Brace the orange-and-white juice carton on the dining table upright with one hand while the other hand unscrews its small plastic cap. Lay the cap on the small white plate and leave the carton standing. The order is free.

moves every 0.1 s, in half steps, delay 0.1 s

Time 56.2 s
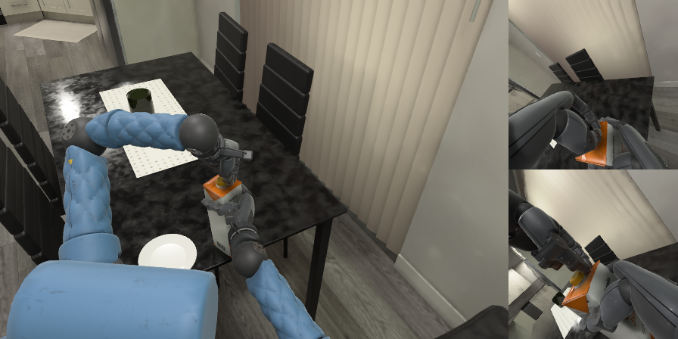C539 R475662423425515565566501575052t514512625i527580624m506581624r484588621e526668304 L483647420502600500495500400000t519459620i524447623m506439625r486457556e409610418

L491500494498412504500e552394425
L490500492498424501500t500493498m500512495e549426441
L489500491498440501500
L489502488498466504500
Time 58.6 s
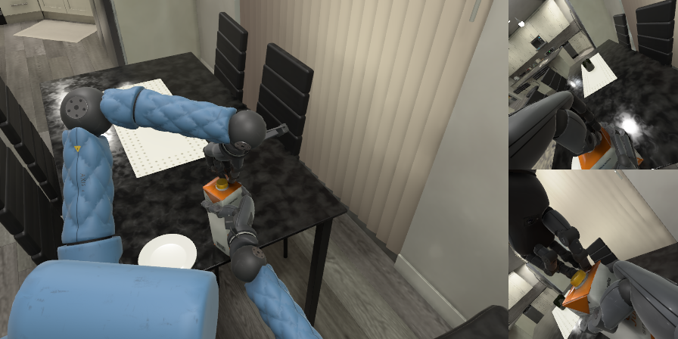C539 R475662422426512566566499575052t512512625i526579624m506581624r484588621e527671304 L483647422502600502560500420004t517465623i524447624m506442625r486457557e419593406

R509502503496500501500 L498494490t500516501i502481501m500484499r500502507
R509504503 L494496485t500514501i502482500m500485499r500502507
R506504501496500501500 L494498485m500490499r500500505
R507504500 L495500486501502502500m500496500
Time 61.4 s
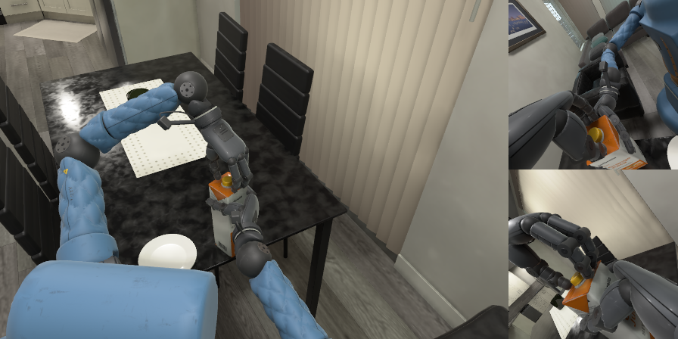C539 R478663424426513566567503574052t513512625i527580624m506581624r484587621e527668304 L482647419501600500422500563043t517483624i526424625m506423625r487459567e397631425

hold
hold
hold
L499498498
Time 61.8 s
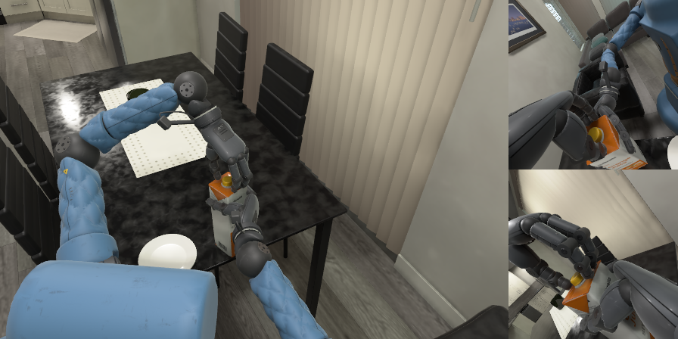C539 R478663424426513566567503574052t513512625i527580624m506581624r484587621e527668304 L482647419501600500422500563043t517483624i526424625m506423625r487459567e397631425

hold
hold
L501502502t500493500i500505500m500504500
Rt496532495r501493499 L501504504m500505500
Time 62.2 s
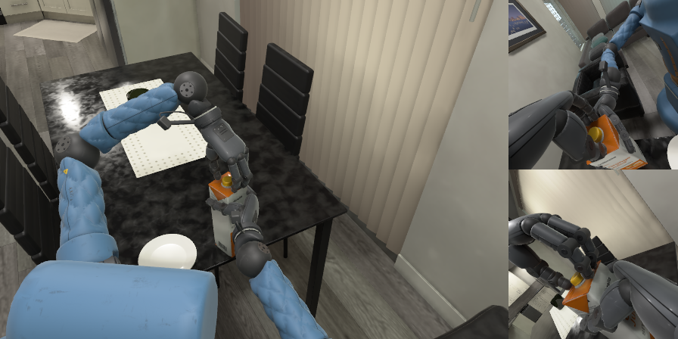C539 R478663424426513566567503574052t513512625i527580624m506581624r484587621e527668304 L482647420501600500422500563040t517481624i526425625m506424625r487459567e397631425

L500502503t500493500i500505500m500505500
R503508498 Lt500494499i500505500m500505500
Lt500494499i500505500m500505500
L500500497t500494499i500505500m500505500
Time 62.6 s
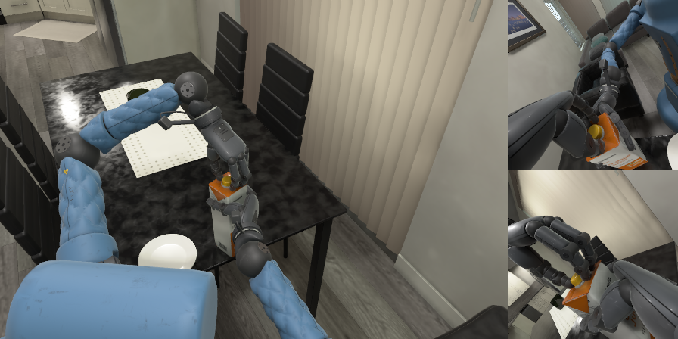C539 R478663424426513566567504574052t513512625i527580624m506581624r484588621e527668304 L482648420500600500422500563027t517475624i525432625m506431625r487459567e398631425

Li500505500m500505500
Lt500501500i500505500m500505500
Lt500501500i499506500m500505500
Li499506500m500505500
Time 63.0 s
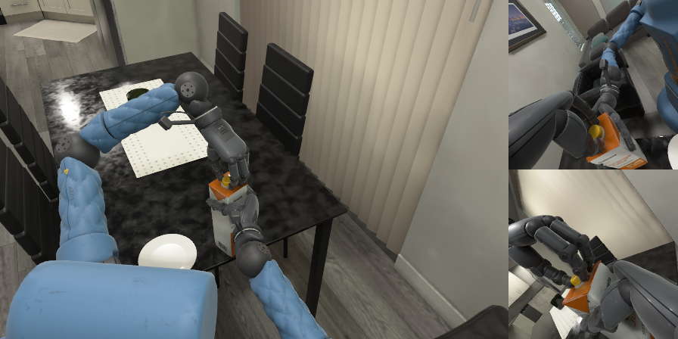C539 R478663424426513566567504574052t513512625i527580624m506581624r484588621e527668304 L482648420501600500422501563023t517476624i525436625m506436625r487459567e398631425

Li500503500m500505500
Lt501489498i500506498m500503498r500500499
Lt503472491i499514494m500510494r500500497
Lt505459482i498521491m500517490
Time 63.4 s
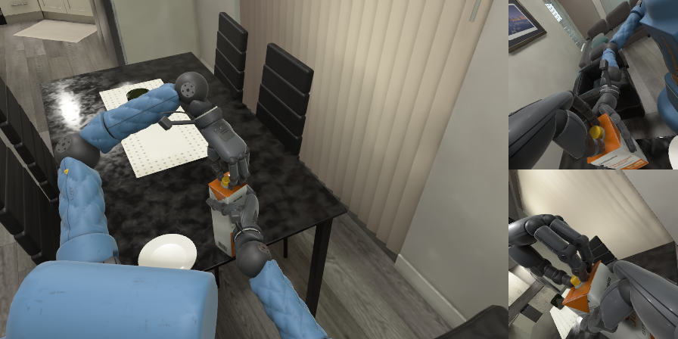C539 R478663424426513566567504575052t513512625i527580624m506581624r484588621e527668304 L482648420501600500422501563019t517474623i525438625m506439624r487459566e398631425

Lt506457480i498523490m500519490r500500497
Lt506458480i498524490m500519490r500500497
Lr500500497
Lr500500497
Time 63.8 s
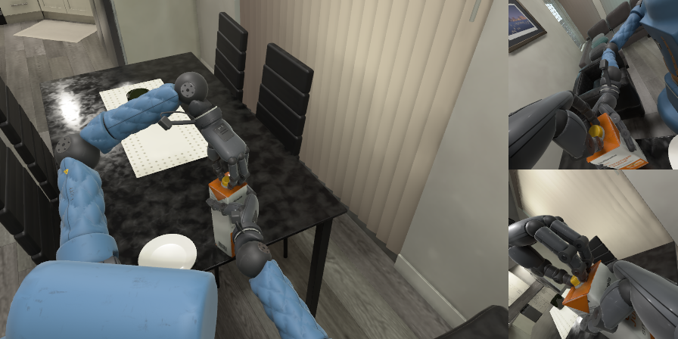C539 R478663424426513566567504574052t513512625i527580624m506581624r484588621e527668304 L482648420501600500422501563017t516473623i525438625m506439624r487459562e398631425

L499500498503494500500r500500497
Rt496532496r502492500 L497502495502460503500
L495502493502424503500r500499497
L495502493501404502500
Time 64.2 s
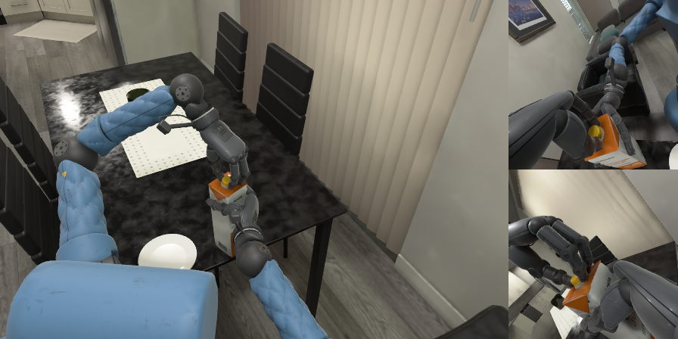C539 R478662424426513566566504575052t512512625i527580624m506581624r484588621e527668304 L482648420500600500408500538017t511472623i525440625m506438624r487459558e394636425

L498502494502404499500t513458480i498522490m500521489
L499500498502436499500t516458480i498519491m500523489r500499499
Rm501489498r502493500 L498500501501472502500
Lt521458480i499517492
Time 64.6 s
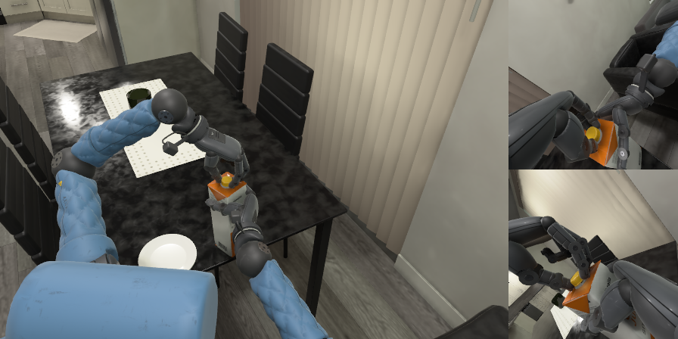C539 R478662424425513565566504575052t511512625i527580624m506581624r484588621e527667304 L482648419501600500400501493015t505472622i524443623m506437624r486458557e392640425

L497500500
Lt523458479
L498500501501484502500
L500500500501472502500t523457479
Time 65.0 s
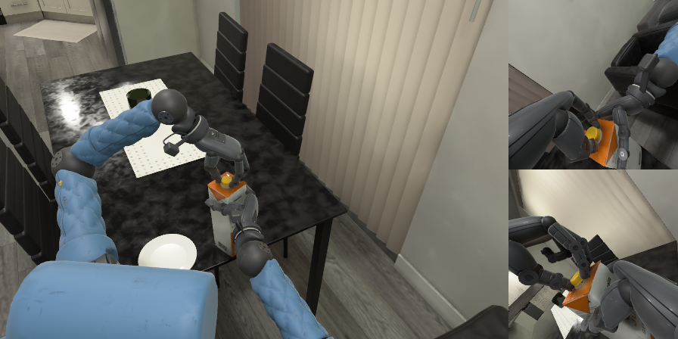C539 R478662424425513564565504576052t511512625i527580624m506581625r484588621e527667304 L482648419501600501401501490016t506472622i524443624m506437624r486458556e392640425

Rt499532496i498478496r502493499 L500500500500478503500t524457478m500523489
L500500500500488503500
L498500501
Rt507534496m500489497 Lt507464481m500524488
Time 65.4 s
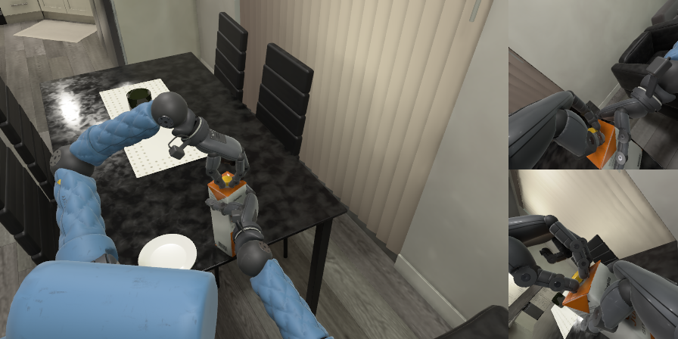C539 R476662424424514564565503576052t511512625i527580624m506581625r484588621e527667305 L483648419500600501402500481000t528452616i524446622m506444622r486458556e392639425

Lt494480490i499518493m500517492
L496492498t493487494i499514495m500511495r500500502
L498486497t491503502i500503499m500502499r500501505e506490501
Rt503534496 L497478500t493516506i500496500m500494501r500503507e506490501
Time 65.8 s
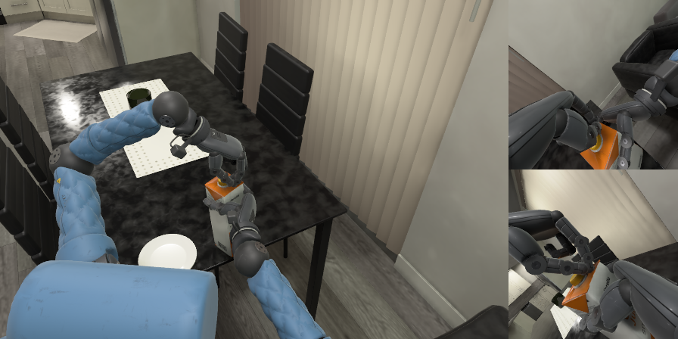C539 R476663424425515565566501575052t514512625i527580624m506581624r484587621e527668305 L483647419500600500402500480000t525451617i524442624m506444623r487458559e393637424

L494472502t492518506i500495500m500493501r500502507e503484498
L494476502t491519506m500494501r500501505e500486497
Rt501533496 Lt493513504m500497501r500500503e499494498
Lt498504501
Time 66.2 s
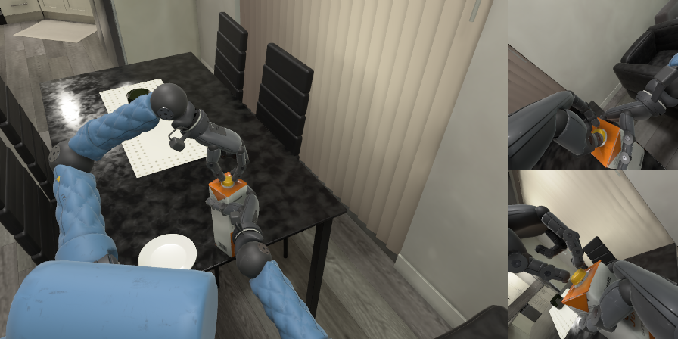C539 R478663424426514566567502575052t515512625i527580624m506581624r484587621e527668304 L482643420499600501402500480016t517470624i525438624m506437624r487460566e393635424

Lt500499500m500501500
Rt500533496r501493500 Lt501500500i500498500m500499500
L498498501t501506500i501492500m500493500
L498498504500502500500t500511500i501489500m500489500
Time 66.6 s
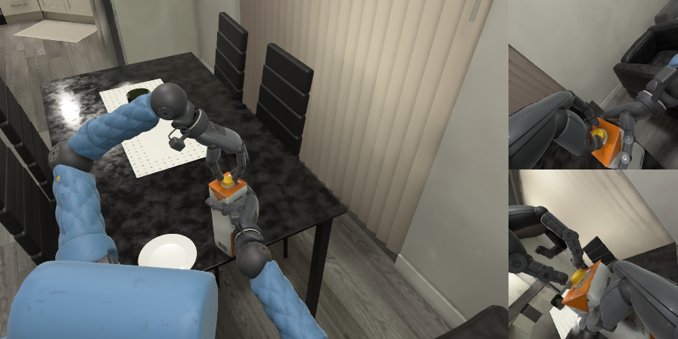C539 R478663424426513566567503575052t514512625i527580624m506581624r484587621e527669304 L482643420499600501402500480020t517471624i525435624m506435625r487460566e393635424

Rt499533496 L498498501500516500500
L499498498500536500500
L499498498500554500500
L499500498500566500500
